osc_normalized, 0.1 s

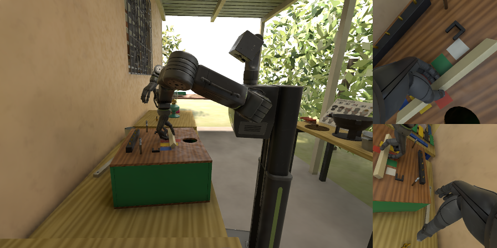R 595 -184 1174, 0 -1 -100, 35 94 -1, 81, tips 13 -10 103, 18 89 104, 3 90 105, -11 90 102, -24 88 86. L 423 60 1035, -58 -18 -80, -78 -18 60, 20, tips 13 -21 104, 20 -54 105, 5 -53 105, -9 -36 47, -18 -35 43. Base. Camera 238 896 1318, 12 -96 -25, -99 -13 2

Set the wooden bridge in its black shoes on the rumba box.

[0.002, -0.001, -0.001, 0.000, 0.000, 0.000, -1.00, 0.000, 0.000, 0.000, 0.000, 0.000, 0.000, 0.000, 0.000, 0.000, 0.000, 0.000, 0.000, 0.000, 0.000, 0.000, 0.017, 0.001, 0.006, 0.000, 0.000, 0.000, 0.47, 0.006, 0.011, 0.000, 0.000, -0.006, 0.000, 0.001, -0.006, 0.000, 0.000, 0.000, 0.000, 0.000, 0.000, 0.000, 0.000, 0.000, 0.000]
